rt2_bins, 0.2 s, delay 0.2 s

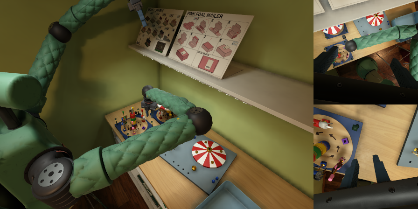R 742 -11 207, -1 0 -100, 28 -96 -1, 30. L 739 -29 832, 12 -33 -94, -71 -69 15, 110. Base. Camera 88 -685 968, 60 55 -58, 66 -75 -4

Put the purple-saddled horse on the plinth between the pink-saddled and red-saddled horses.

0 123 91 126 127 128 114 185 128 128 128 128 128 128 0 128 128 128
